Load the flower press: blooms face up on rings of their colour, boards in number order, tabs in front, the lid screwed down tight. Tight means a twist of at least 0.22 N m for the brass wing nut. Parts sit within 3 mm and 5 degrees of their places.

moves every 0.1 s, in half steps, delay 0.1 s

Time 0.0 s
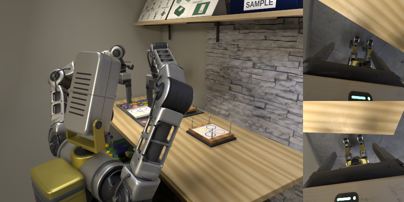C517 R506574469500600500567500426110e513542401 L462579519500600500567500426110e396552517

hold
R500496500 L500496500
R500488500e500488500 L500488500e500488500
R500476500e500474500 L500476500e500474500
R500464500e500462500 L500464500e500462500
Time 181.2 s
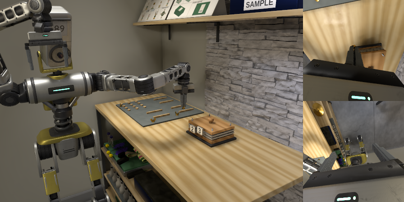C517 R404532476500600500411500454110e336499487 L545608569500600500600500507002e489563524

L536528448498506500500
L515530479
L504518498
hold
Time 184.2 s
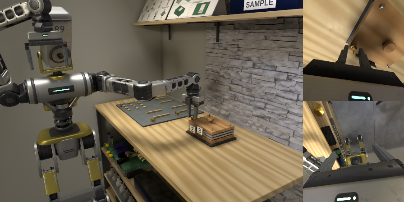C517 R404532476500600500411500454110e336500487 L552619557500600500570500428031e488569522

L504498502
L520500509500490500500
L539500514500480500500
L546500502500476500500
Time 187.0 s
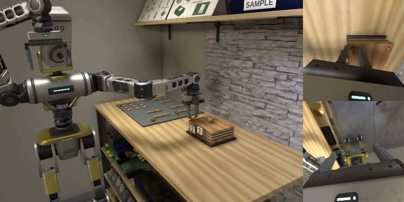C517 R404532476500600500411500454110e336500487 L552619561500600500596500530031e490568525

L535500527502478500500
L542500500502478500500
L537500478500478500500
L524500459500478500500
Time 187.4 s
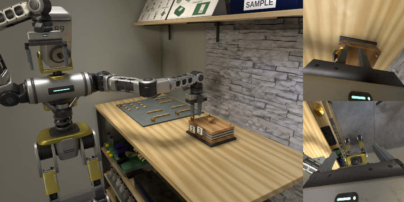C517 R404532476500600500411500454110e336500487 L560619563499600500589500545032e495568531

L512500453500476498500
L490500456500476498500
L467500471500478500500
L456500494498478500500
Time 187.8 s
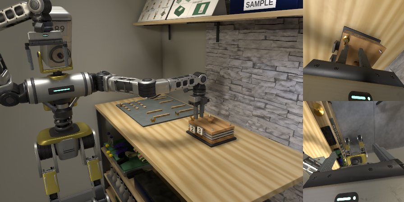C517 R404532476500600500411500454110e336500487 L558619555500600501580499560031e492568526

L453500518498478500500e477496471
L460500540500476500500e487494485
L470500547500476502500
L494500546500478502500
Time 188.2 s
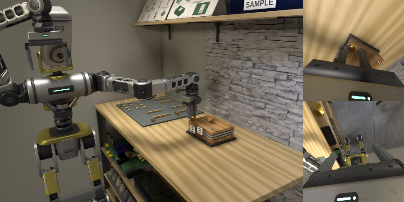C517 R404532476500600500411500454110e336500487 L550619561501600500569500573031e489568523

L518500541500478502500
L535500523502476500500
L544500500502476500500
L543500476500478500500
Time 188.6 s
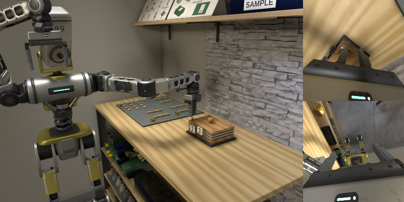C517 R404532476500600500411500454110e336500487 L556619566499600500555500583032e494568529

L535500467500478498500
L510500460500478498500
L484500461500476498500
L461500478500476498500
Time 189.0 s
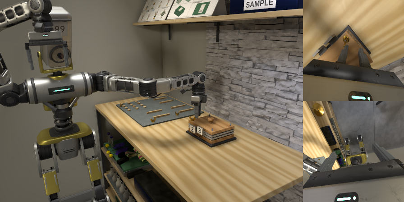C517 R404532476500600500411500454110e336500487 L558619559500600501540499592031e493568528

L450500494498480500500
L464500497498488502500
L484500495500494502500
L500502494
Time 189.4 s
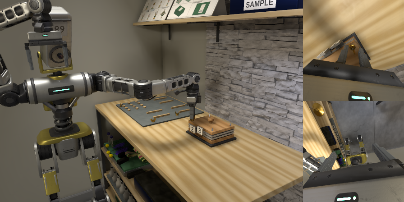C517 R404532476500600500411500454110e336500487 L552619557500600500530500595031e488568522

hold
L500500500
L498498500500502500468
hold
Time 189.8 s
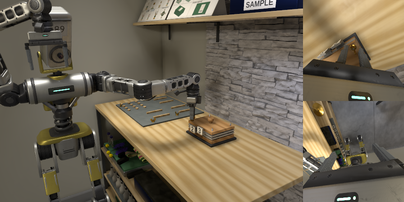C517 R404532476500600500411500454110e336500487 L552619556500600500531500595021e488568522

hold
hold
hold
hold
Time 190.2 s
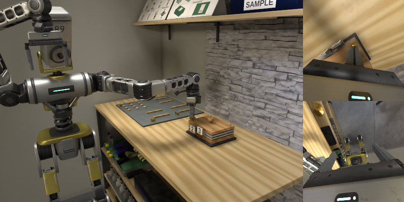C517 R404532476500600500411500454110e336500487 L552619557500600500531500595002e488568522

L502500500500538500504e500494500
L502500500500576500500
L502500500500594500500
L500500500500596500500
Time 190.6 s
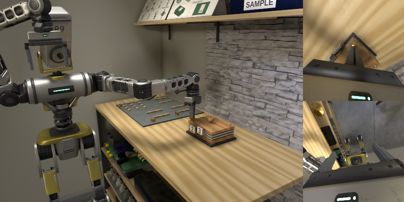C517 R404532476500600500411500454110e336500487 L552619557500600500569500573003e488568522

L500500500500596500500
L500500498500594500500e498498498
L500500498500594500500
L500500498500596500500
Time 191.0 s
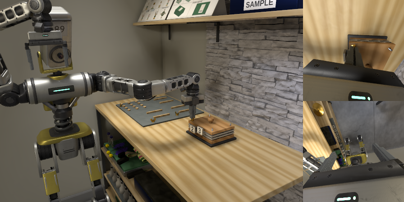C517 R404532476500600500411500454110e336500487 L552619557500600500599500512003e488568522

L500500498500596500500
L500500498500596500500e500500500
L498500498500596502500
L498500498500590502500
